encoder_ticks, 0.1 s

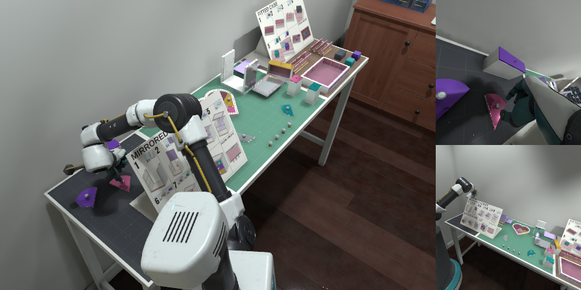R joints -23 143 91 -83 63 -91, 479 -467 48, -22 -9 -97, 36 -93 0, 14, tips 15 27 124, 15 67 125, 6 44 74, -10 40 66, -22 39 60. Torso joints 195. Base. Camera 40 285 997, 9 -71 -70, -99 -16 3
1790,3674,3081,1103,2762,1015,14,15,27,124,15,67,125,6,44,74,-10,40,66,-22,39,60,195,0,0,2048

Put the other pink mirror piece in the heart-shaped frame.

1786,3675,3081,1102,2759,1017,14,15,28,124,15,67,125,6,44,74,-10,40,66,-21,39,59,195,0,0,2048
